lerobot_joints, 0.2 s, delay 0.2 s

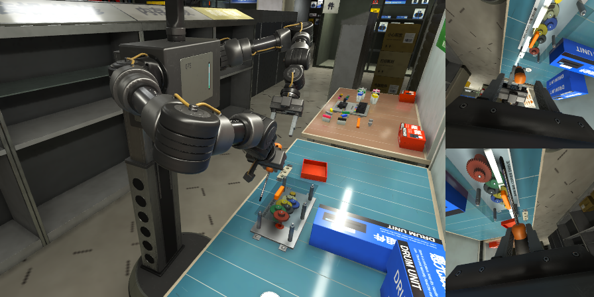R joints 89 38 -105 122 -34 -3 -100, 436 -54 207, 2 68 -73, -100 3 0, 27. L joints 109 36 -113 127 -31 4 -86, 431 53 296, 1 -65 -76, 100 3 -1, 62. Torso joints 803. Base. Camera 620 -818 661, -38 81 -45, 90 43 2
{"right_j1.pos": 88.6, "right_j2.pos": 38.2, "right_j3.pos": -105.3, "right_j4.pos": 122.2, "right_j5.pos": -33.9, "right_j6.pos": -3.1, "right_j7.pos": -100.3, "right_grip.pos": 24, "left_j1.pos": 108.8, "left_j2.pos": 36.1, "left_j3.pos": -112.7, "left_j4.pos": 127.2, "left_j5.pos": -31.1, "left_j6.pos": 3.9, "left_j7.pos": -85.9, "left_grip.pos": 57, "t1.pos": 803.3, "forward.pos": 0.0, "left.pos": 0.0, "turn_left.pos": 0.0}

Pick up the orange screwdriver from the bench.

{"right_j1.pos": 87.2, "right_j2.pos": 36.8, "right_j3.pos": -104.5, "right_j4.pos": 121.7, "right_j5.pos": -32.4, "right_j6.pos": -3.2, "right_j7.pos": -101.7, "right_grip.pos": 0, "left_j1.pos": 107.4, "left_j2.pos": 35.5, "left_j3.pos": -112.2, "left_j4.pos": 126.3, "left_j5.pos": -29.9, "left_j6.pos": 4.0, "left_j7.pos": -87.8, "left_grip.pos": 57, "t1.pos": 803.3, "forward.pos": -0.1, "left.pos": 0.0, "turn_left.pos": 0.0}
